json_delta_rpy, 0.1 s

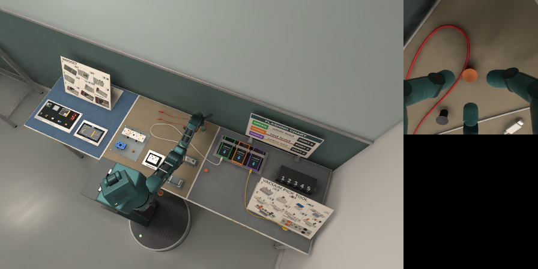R 130 628 60, 0 0 -100, 21 -98 0, 42, tips 0 -29 152, 25 15 152, -25 14 152. Base. Camera 528 -122 1848, -18 36 -91, 92 38 -3

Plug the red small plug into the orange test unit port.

{"arm": {"position": {"x": -0.7, "y": 0.9, "z": -13.7}, "grip": 0.29}}
